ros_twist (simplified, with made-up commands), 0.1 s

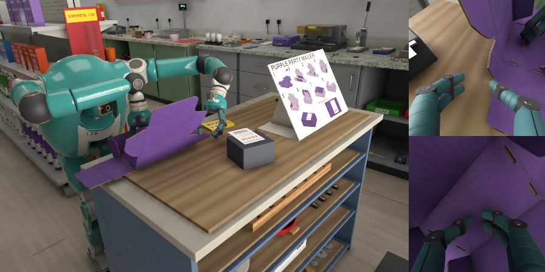R 514 -4 33, 12 -3 -99, 65 76 5, 15, tips 0 -17 146, 12 15 146, -12 16 146. L 606 210 58, 25 -62 -75, -93 -38 0, 43, tips 0 31 146, 12 -30 147, -12 -30 147. Base. Camera 1403 -488 513, -70 59 -41, 67 74 -5

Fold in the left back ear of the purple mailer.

right_twist: {linear: {x: 0.000, y: 0.000, z: 0.000}, angular: {x: 0.00, y: 0.00, z: 0.00}}
right_gripper: {position: 0.020}
right_thumb: {thumb_x: 0.000, thumb_y: 0.000, thumb_z: 0.000}
right_index: {index_x: 0.000, index_y: 0.000, index_z: 0.000}
right_middle: {middle_x: 0.000, middle_y: 0.000, middle_z: 0.000}
left_twist: {linear: {x: 0.000, y: 0.000, z: 0.000}, angular: {x: 0.00, y: 0.00, z: 0.00}}
left_gripper: {position: 0.043}
left_thumb: {thumb_x: 0.000, thumb_y: 0.000, thumb_z: 0.000}
left_index: {index_x: 0.000, index_y: 0.000, index_z: 0.000}
left_middle: {middle_x: 0.000, middle_y: 0.000, middle_z: 0.000}
cmd_vel: {linear: {x: 0.000, y: 0.000}, angular: {z: 0.00}}
